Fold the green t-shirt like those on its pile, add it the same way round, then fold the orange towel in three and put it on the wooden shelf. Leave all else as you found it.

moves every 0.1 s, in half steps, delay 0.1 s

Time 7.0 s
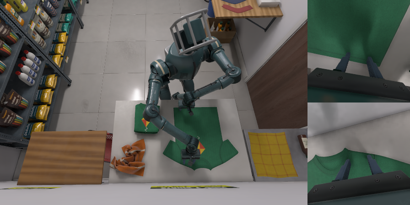C567 R553792266500591457400501501050e494728332 L554793360500600500400500500050e622717387

L500502500
R500502500 L500504500
R499504498 L500504500
R499506498 L500504500
R501506497 L498506501
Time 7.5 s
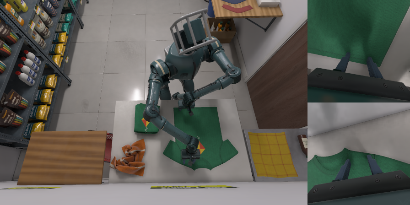C567 R553792266500591458400501501050e494728332 L554793360500600500400500500050e622717387

R501506497 L498506501
R501506497 L500506500
R500506496 L500506500
R498506497 L500506500
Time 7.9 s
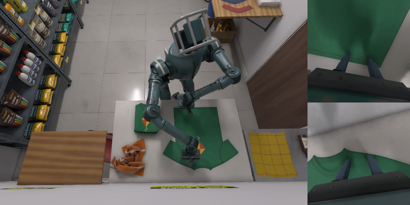C567 R553793265500591458400501501050e494728332 L554794360500600500400500500050e621718386

R499506498 L502506499
L502506499
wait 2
R499508498501500502497 L500506500500500500497
hold
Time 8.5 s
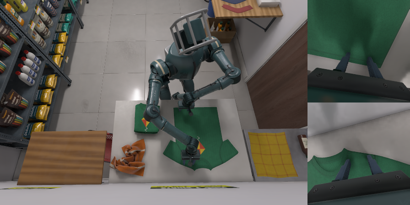C567 R553793265500590457400501501049e494729331 L554795361500600500400500500050e622718386

R497508499500500500497
L502506499502502499497
R497508499501500502497
L500506500500500500497
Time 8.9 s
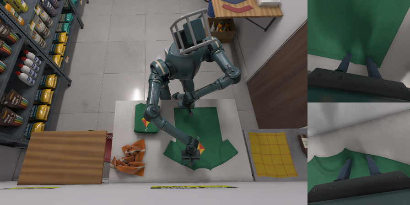C567 R554793265500590457400501501041e494729331 L554795360500600500400500501045e622719386

R499508498500500500497
L502506499500500500497
R497508499503500501497
L500506500502500499497
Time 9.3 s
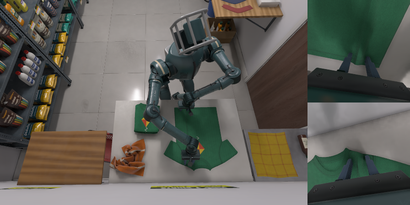C567 R554793265500590457400501501036e494729331 L554795360499600500400499501040e622719386

R497508499501500502497
L500504500500500500497
R497510499500500500497
L500506500500500500497
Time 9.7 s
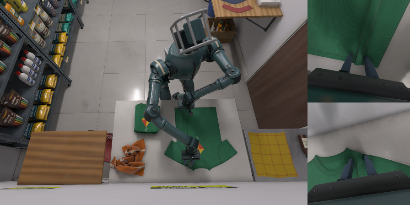C567 R554793265500590457400501501030e495729331 L554795360500600500400500501034e622719386

R497508499501502502497
L502506499502500499497
R499510498501500502497
L500506500500500500497
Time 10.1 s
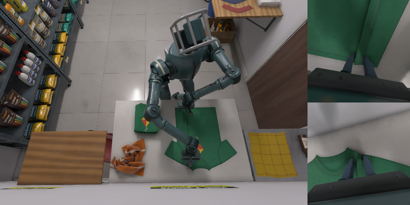C567 R554793265500590457400500501025e495729331 L554795360500600500400500501028e622719386

R497510499502500499497
L500506500500500500497
R497508499501500502497
R497510499501500502500 L502506499502502499497
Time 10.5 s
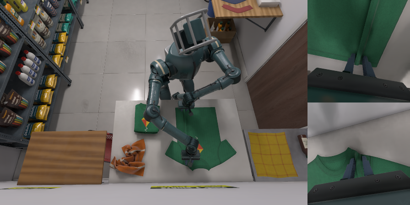C567 R554793264500590457400501501019e495729331 L554795360500600500400500500023e622719386

R497510499500500500497
L500506500500500500497
R497510499501500502497
L500506500500500500497
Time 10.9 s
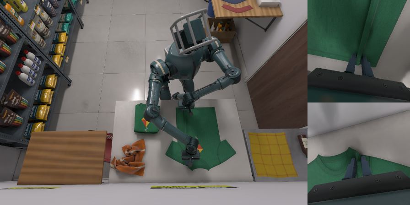C567 R554793264500590457400501501014e494729331 L554795360500600500400500501018e622719386

R498508501503500501497
L500506500502500499497
R499510498501500502497
L501506502500500500497
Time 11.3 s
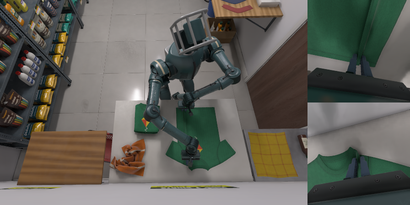C567 R554793265500590457400501501008e495729331 L554795360500600500400500501013e622719386

R497510499500500500497
L502506499502500499497
hold
L502506499500500500497
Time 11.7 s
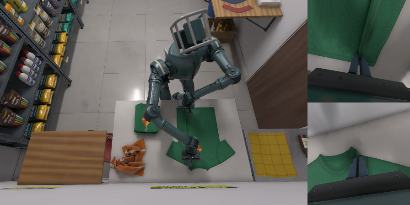C567 R554793265500590457400501501004e494729331 L554795360500600500400500501008e622719386

hold
R497508499503500501507
R497510499
hold
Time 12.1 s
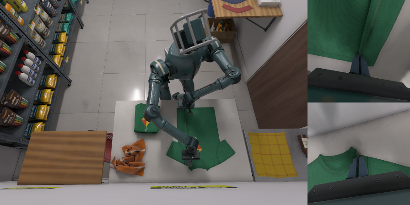C567 R554793265501590457400501501004e495729331 L554795360499600500400499501004e622719386

L502506499502500499507
hold
hold
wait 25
R497510499501500502490 L502508499500500500490
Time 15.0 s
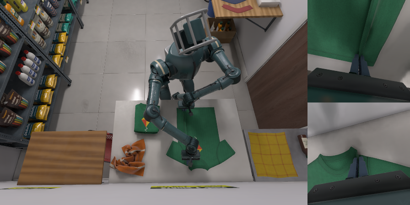C567 R554793265501590457400501501004e495729331 L554795360500600500400500501004e622719386

hold
hold
R497508499 L502506499
R497502499 L502500499
R497494499 L503492501
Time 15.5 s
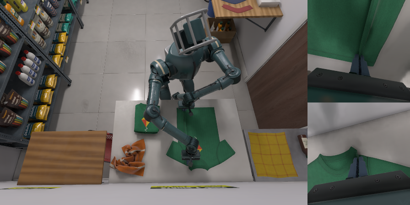C567 R554793265500590457400501501004e495729331 L554795360499600500400499501003e622719386

R497480499498500501500 L501478502
R500468500 L500466500
R500460500 L500460500499500503500
R499456498 L500456500
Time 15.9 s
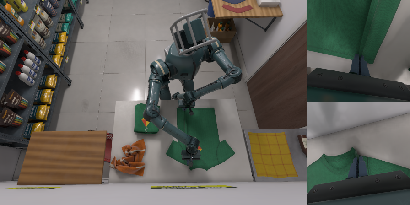C567 R553789265500590457400500501004e494727332 L554790361500600500400500501003e622717387

R499452498498502501500 L500454500501500502500
R500454500 L498454501501500502500
R503454501498500501500 L500454500499500503500
R502456499 L500456500499500503500e506476510
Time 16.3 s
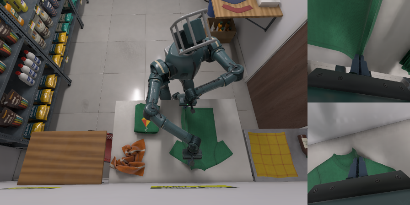C567 R553779264499590456400500501004e494723333 L554780361498600500400498501003e624713389

R500460500498500501500 L498460501e503478510
R500466500 L500464500501500502500e502484508
R500472500498500501500 L500474500
R499482498 L500482500501500502500
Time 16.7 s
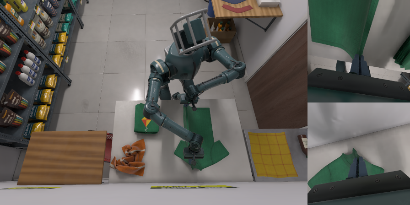C567 R553770265499589455400499501004e494720333 L554771361496600500400496501003e625709391

R499490498
L500498500
hold
hold
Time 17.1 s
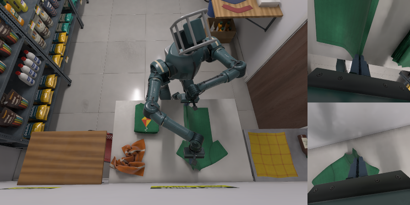C567 R553768264499589455400499501004e494719334 L554769361495600500400495501003e625708391

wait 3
R500492500 L498492501
R497482499498500501500 L497480502499500503500
R496468500497500499500 L496468500500500504500
R496458500497500499500 L496460500500500504500
R495448499497500499500 L493450499500500504500
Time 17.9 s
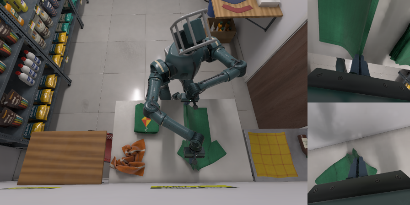C567 R553764264499589454400499501004e494717334 L553765361494600500400494501003e625707392

R493442499496500500500 L491442500501500506500
R493442499496500500500 L489440501499500507500
R491442500496500500500 L491442500499500507500e495476512
R493440499496498500500 L493442499501500506500
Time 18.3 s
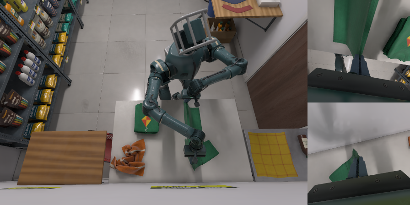C567 R551752264499588452400500501004e493713336 L551753361489599500401489501003e625703393

R492440498496500500500 L492442502501500506500
R493442499496500500500 L491442500499500507500
R493440499496500500500 L493440499
R493440499495500499500e503470514 L492440502500500504500
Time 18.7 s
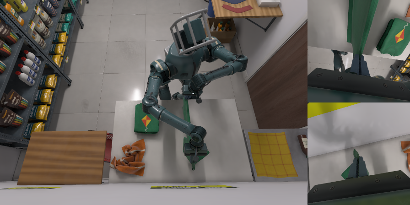C567 R550738264499586449400500501004e493708338 L550739361484599500401484501003e624699396

R493440499495500499500e505472513 L491442500499500507500
R493440499494500501500 L491442500499500507500
R493442499494500501500 L492442502501500506500
R493440499496500500500 L494440501501500506500
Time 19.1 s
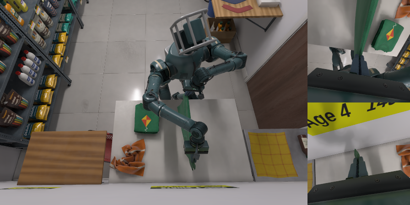C567 R548725264500584446400500500004e494703340 L548726361480598500402480501003e621695398

R493442499496500500500 L493442499501500506500e480478514
R495448499496500500500 L493448499501500506500
R495454499496500500500 L494454501500500504500
R495466499496500500500 L496466500499500503500
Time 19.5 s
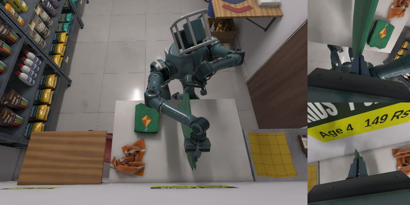C567 R546712264500582443400500500004e497698342 L546713361476597500403476501003e616691400

R497478499 L498478501499500503500
R497490499 L498488501
hold
hold
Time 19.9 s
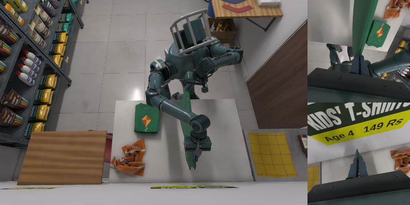C567 R546707264500581441400500500004e499697343 L546708361474597500403474501003e614689401

hold
hold
hold
hold
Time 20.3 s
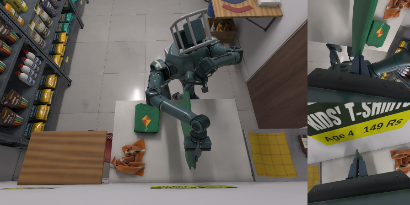C567 R546707264500581441400500500004e499697343 L546708361474597500403474501003e614689401

hold
hold
hold
R506504499 L507504501
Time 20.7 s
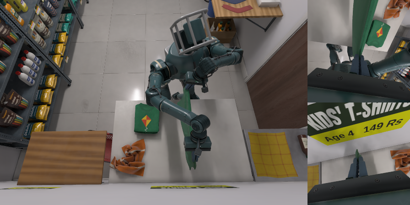C567 R546707264500581441400500500004e499697343 L546708361474597500403474501003e614689401

R513510499 L514512501
R523518501 L522520502
R528526500 L526526501
R532532500 L531534501
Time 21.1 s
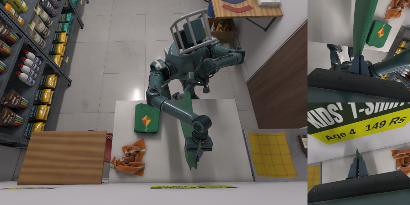C567 R548709264500581441400500500004e500697343 L549711361474597500403474501003e618690401

R533536502 L532538503
R532542503 L532540505
R530542504500502500500 L531542506e545516502
R527544503 L528544505e541516504
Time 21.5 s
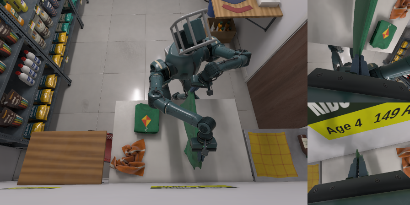C567 R556717265500581441400500500004e502700341 L555719362474597500403474501003e628695400

R526544506502500499500 L526544506e538520502
R521542504 L522542506e535520501
R518538504 L517536506
R514528504 L512526505
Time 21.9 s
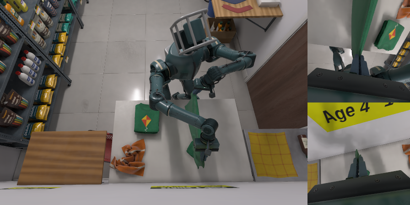C567 R561727266499582442400500501004e503703339 L561729363474597500403474501003e637699400

R508520502 L509520504
R503510501
hold
L500500500
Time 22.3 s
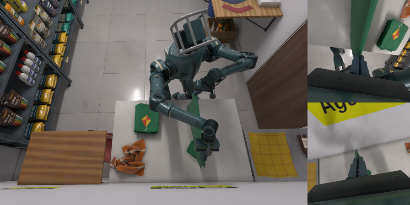C567 R563732267499582442400500501004e503704339 L563733364474597500403474501003e640701401

hold
hold
hold
hold
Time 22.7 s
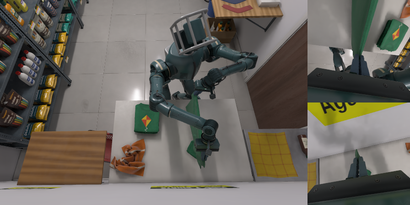C567 R563732267500582442400500501004e503704339 L563733364474597500403474501003e640701400

hold
hold
B499504500
B499510500
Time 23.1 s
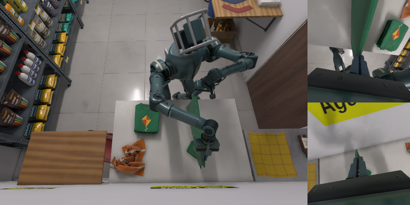C567 R563732267500582442400500501004e503704339 L563733364474597500403474501003e640701400

L501498502501500502500 B500517500
B500523500
L503500501 B499528500
B499531500
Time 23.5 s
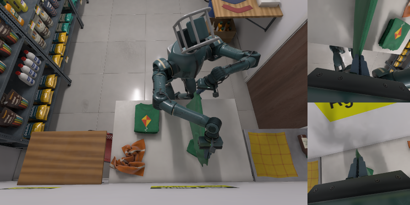C567 R569732270500582442400500501004e509704342 L569733367474597500403474501003e646701404

B499533500
B499533501
B499531501
B499528500
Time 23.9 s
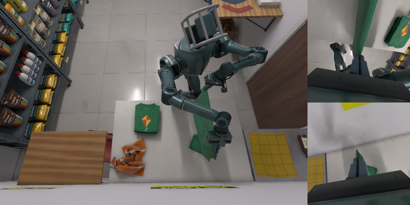C567 R582732277500582442400500501004e521704349 L582733374474596500404474501003e658701411

B499524500
B499519500
B499512500
B500505500
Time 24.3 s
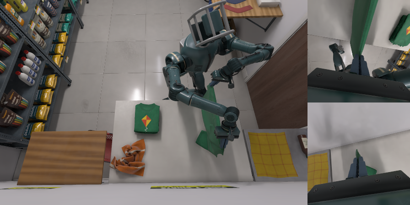C567 R592732282500582442400500501004e531704354 L592733379474596500404474501003e668701416

hold
hold
hold
hold
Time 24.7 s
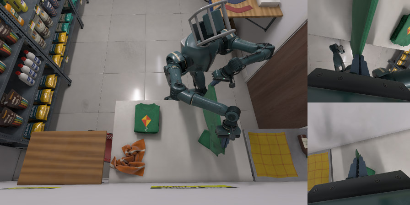C567 R593732283500582442400500501004e532704355 L593733380474597500403474501003e669701417

R500500500 L500500500
hold
hold
hold
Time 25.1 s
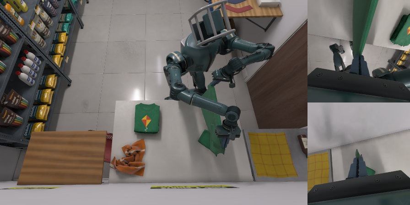C567 R593732283500582442400500501004e532704355 L593733380474597500403474501003e669701417

hold
hold
hold
hold
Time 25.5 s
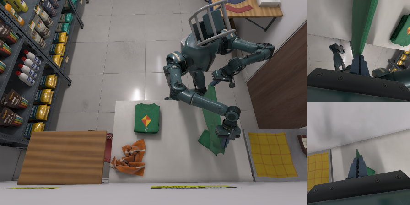C567 R593732283500582442400500501004e532704355 L593733380474597500403474501003e669701417

hold
hold
hold
hold
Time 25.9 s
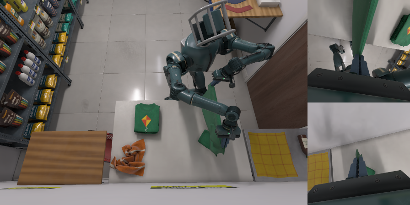C567 R593732283500582442400500501004e532704355 L593733380474597500403474501003e669701417

hold
hold
R493498499 L494498501
R487498501 L487498501
R477496499 L478496501
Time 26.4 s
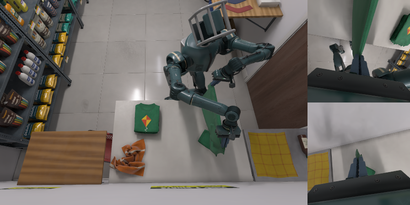C567 R592732283500582442400500501004e532704355 L592733380474596500404474501003e669701417

R470496501 L473494501
R463494500 L466494501499500503500
R459494500 L462494501
R456494500 L460492502
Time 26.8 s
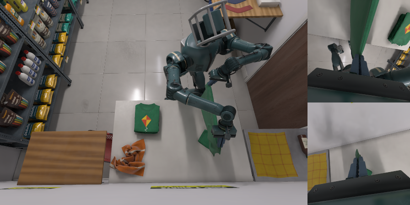C567 R586731283500582442400500501004e526704355 L586732380473596500404473501003e664700415

R457492501 L460492502499500503500
R457492501 L460494502
R457494501 L461494499
R461494499 L463494500501500502500
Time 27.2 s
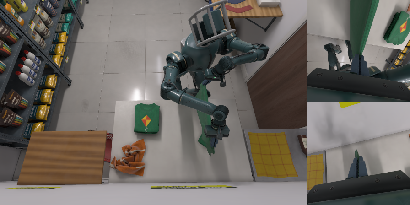C567 R576729283500582442400500501004e518705357 L577730380472596500404472501003e657699413

R468494500501500502500 L470494501
R477496499 L478496501499500503500
R484498500 L485498502
R491498500
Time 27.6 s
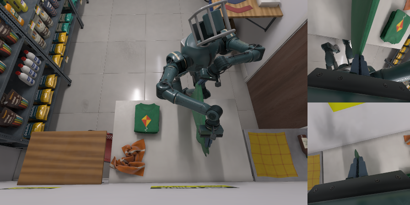C567 R569728283499582443400500501004e513706358 L571729380471596500404471501003e651698412

L498498501
hold
L500500500
hold
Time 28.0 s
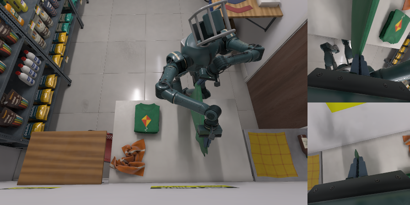C567 R568728283499582443400500501004e512706358 L570729380471596500404471501003e651698412

hold
hold
hold
hold
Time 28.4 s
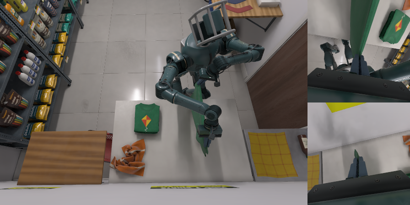C567 R568728283499582443400500501004e512706358 L570729380471596500404471501003e651698412

hold
hold
hold
hold
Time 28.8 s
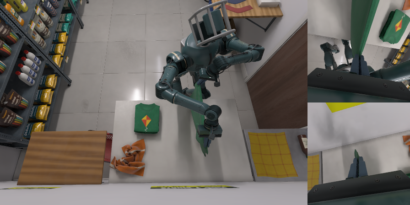C567 R568728283499582443400500501004e512706358 L570729380471596500404471501003e651698412

hold
hold
R497492499 L498490501501500502500e499492505
R495482499 L493480499500500504500
R490470499 L488472500499500507500
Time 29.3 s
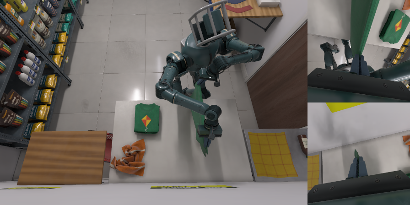C567 R568727283499582443400500501004e512706358 L570728380470596500404470501003e650697412

R485464497 L484464500501500511500
R479458496497500499500 L478458498502500512500
R475456496 L474456499501500513500
R471460498 L469460499499500514500
